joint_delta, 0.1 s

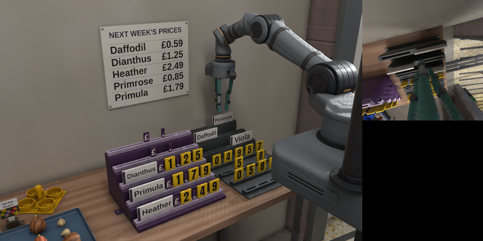R joints 33 -32 59 51 -24 83 -56, 689 -97 176, 1 1 -100, 51 -86 0, 30. Torso joints 823. Base. Camera -351 717 623, 80 -48 -36, -52 -86 -2

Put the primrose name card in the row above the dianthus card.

R423631572369471568422500 B500500500
